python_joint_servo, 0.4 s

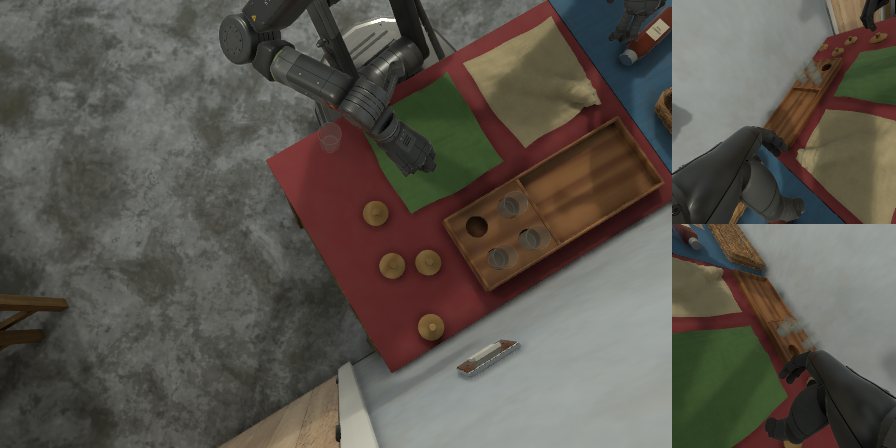R joints -22 34 18 133 47 -76 -8, 302 -315 907, 0 0 -100, 94 35 0, 57, tips 15 11 125, 24 82 125, 7 82 125, -10 40 66, -21 39 60. L joints 22 48 -25 130 52 -79 12, 374 183 977, 0 0 -100, -79 61 0, 68, tips 15 -6 124, 24 -88 125, 6 -88 125, -10 -40 67, -21 -39 60. Torso joints 372. Base. Camera 454 -646 2057, -12 11 -99, 66 75 0
right.servo_j([-0.382, 0.599, 0.322, 2.327, 0.819, -1.324, -0.140])
right.gripper.move(0.057)
right.move_thumb(0.015, 0.011, 0.125)
right.move_index(0.024, 0.082, 0.125)
right.move_middle(0.007, 0.082, 0.125)
right.move_ring(-0.010, 0.040, 0.066)
right.move_little(-0.021, 0.039, 0.060)
left.servo_j([0.376, 0.840, -0.434, 2.272, 0.910, -1.381, 0.204])
left.gripper.move(0.068)
left.move_thumb(0.015, -0.006, 0.124)
left.move_index(0.024, -0.088, 0.125)
left.move_middle(0.006, -0.088, 0.125)
left.move_ring(-0.010, -0.040, 0.067)
left.move_little(-0.021, -0.039, 0.060)
torso.move(0.372)
base.move(0.000, 0.000, 0.000)

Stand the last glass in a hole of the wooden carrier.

right.servo_j([-0.783, 0.513, 0.691, 2.389, 1.098, -1.213, -0.441])
right.move_thumb(0.015, 0.010, 0.125)
right.move_index(0.024, 0.083, 0.125)
right.move_middle(0.006, 0.083, 0.125)
right.move_little(-0.021, 0.039, 0.059)
left.servo_j([0.376, 0.840, -0.435, 2.272, 0.908, -1.381, 0.204])
left.move_thumb(0.015, -0.005, 0.124)
left.move_index(0.024, -0.089, 0.125)
left.move_ring(-0.010, -0.040, 0.066)
